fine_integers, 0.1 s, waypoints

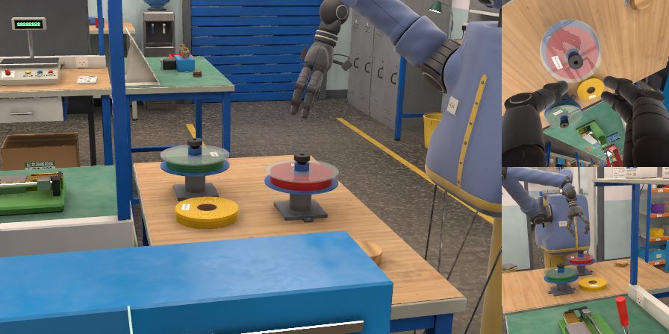R 589 -59 287, 32 11 -94, 46 85 26, 60, tips 0 -42 176, 15 41 178, -15 41 178. Camera 1161 1611 676, -24 -92 -30, -97 25 1
58912,-5854,28698,7468,27478,2816,6006,0,-4171,17648,1517,4093,17791,-1517,4077,17768

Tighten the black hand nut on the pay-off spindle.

done
